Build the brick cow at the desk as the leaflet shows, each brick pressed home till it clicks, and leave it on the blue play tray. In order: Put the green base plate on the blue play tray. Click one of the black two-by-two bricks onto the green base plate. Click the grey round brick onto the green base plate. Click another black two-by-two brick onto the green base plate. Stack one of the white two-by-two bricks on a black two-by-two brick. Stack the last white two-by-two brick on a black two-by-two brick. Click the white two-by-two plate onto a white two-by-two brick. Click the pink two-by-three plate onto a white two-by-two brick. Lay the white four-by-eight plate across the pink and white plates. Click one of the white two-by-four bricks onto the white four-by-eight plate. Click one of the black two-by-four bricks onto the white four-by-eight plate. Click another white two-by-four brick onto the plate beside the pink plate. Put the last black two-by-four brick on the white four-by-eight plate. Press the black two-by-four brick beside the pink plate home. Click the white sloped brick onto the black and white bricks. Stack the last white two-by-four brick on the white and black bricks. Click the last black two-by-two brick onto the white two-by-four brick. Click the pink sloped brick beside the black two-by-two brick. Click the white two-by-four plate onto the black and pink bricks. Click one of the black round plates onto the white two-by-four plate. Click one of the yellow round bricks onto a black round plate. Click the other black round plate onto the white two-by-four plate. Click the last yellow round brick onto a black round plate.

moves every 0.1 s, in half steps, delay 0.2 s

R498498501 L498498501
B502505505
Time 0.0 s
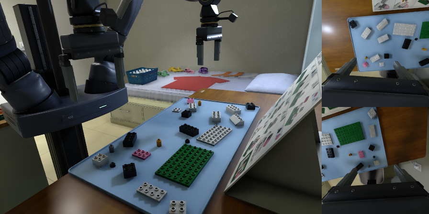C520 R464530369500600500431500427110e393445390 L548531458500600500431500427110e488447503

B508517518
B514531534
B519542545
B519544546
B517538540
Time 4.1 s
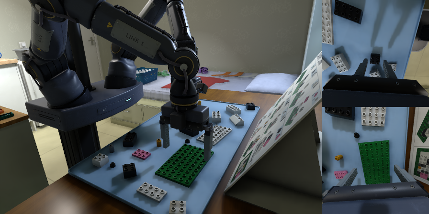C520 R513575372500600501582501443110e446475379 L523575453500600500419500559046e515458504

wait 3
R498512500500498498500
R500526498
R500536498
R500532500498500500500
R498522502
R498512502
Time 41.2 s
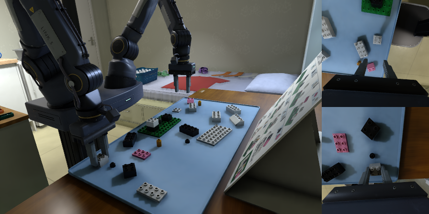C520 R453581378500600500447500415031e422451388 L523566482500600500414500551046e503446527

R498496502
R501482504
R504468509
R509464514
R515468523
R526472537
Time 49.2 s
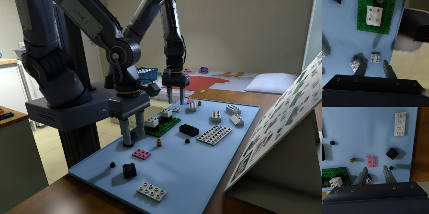C520 R478568381500600501442501418046e429450393 L515575469500600500414500551046e509451512

hold
hold
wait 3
R501500504
hold
hold
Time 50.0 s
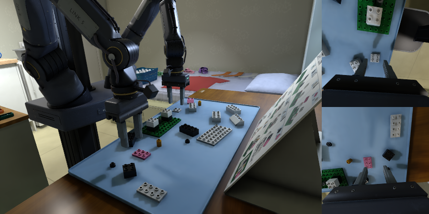C520 R477568379500600500442500418046e428450392 L515575469500600500414500551046e509451512

hold
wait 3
L498514500
L498528498
L500534498
L500530500
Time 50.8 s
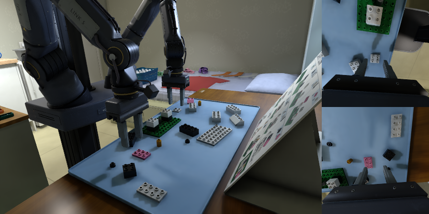C520 R478568379500600500442500418046e428450392 L515576469500600500414500551046e510451511

L498522502
L498512502
L498504500
hold
hold
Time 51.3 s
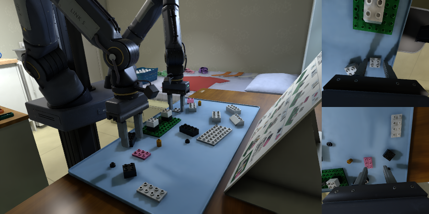C520 R478568379500600500442500418046e428450392 L515583469500600500414500551046e513455506

L498500502500500500460
L498500502500500500460
L498500502500500500460
hold
L500498500500500500468
hold
L498496500
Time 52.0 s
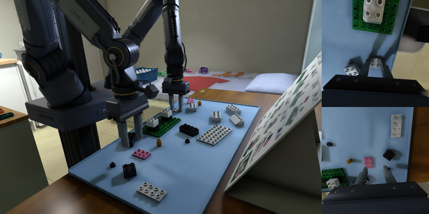C520 R478568379500600500442500418046e428450392 L515583469500600500414500551031e513455505

L496484499
L495470495
L493466487
L488468480
L481468469
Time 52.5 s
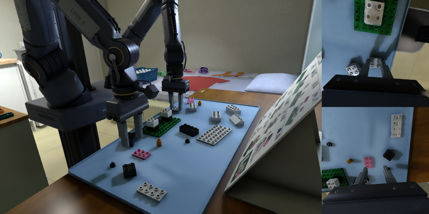C520 R478568379500600500442500418046e428450392 L514580468500600500414500551031e511453507

L475468458
L467464440500502500500
L459464423
L451472414500504500500
L448482411
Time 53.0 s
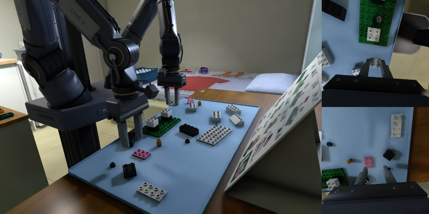C520 R478568379500600500442500418046e428450392 L509572459500600500414500551031e507450506

L448490409500504500500e492518434
L450494411e492522432
L454498418498502500500e488522435
L458502427498502500500e487522441
R498498502 L468508446
